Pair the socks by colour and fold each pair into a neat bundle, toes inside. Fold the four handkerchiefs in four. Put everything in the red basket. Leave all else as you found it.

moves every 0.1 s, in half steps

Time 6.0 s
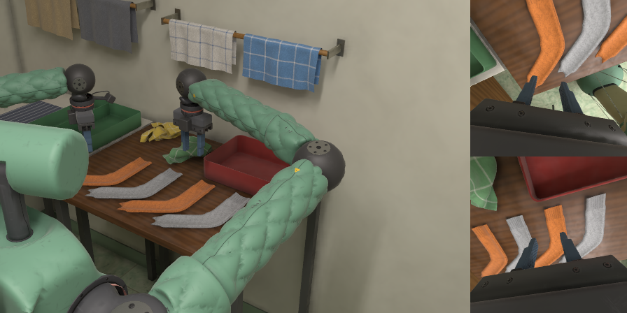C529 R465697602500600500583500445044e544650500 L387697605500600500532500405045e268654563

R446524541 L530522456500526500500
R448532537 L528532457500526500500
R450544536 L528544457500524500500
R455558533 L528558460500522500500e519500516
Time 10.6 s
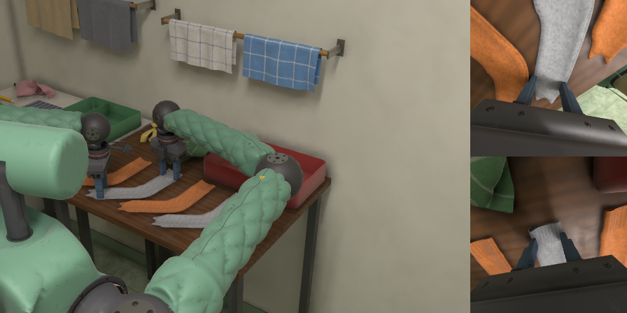C529 R446728617500600500583500445044e524667517 L397728592500600500501500400045e274657569

R500502497 L500502497
R500502497 L500502497
L500504497
L500502497
R499504498
hold
R500502497
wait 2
R500502497500500500493 L500502497500500500493
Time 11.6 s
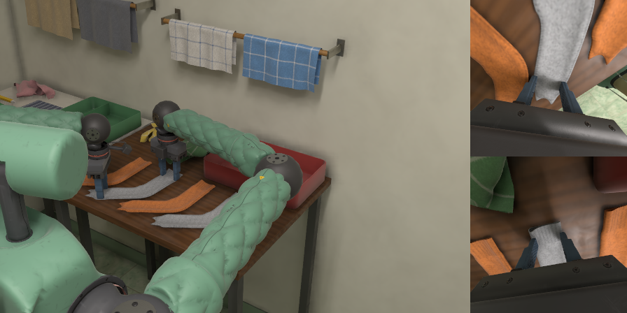C529 R446728617500600500583500445044e524667517 L397728592500600500501500400045e275658569

hold
L500500497500500500493
R500502497500500500493 L499500498500500500493
L499502498502500499493
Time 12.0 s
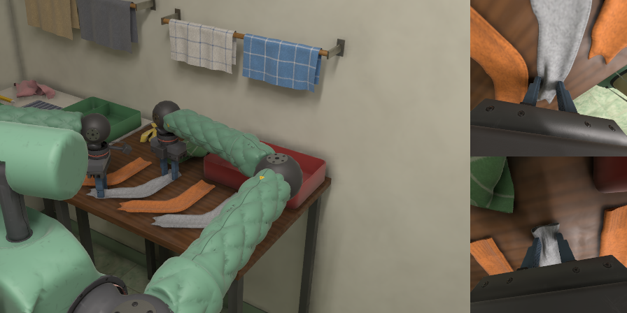C529 R446728617500600500583500445031e524667517 L397728592500600500501500400032e274658569

R500502497500500500493 L500502497502500499493
L500500497500500500493
R500502497500500500493 L502500499500500500493
L502502499501500502493
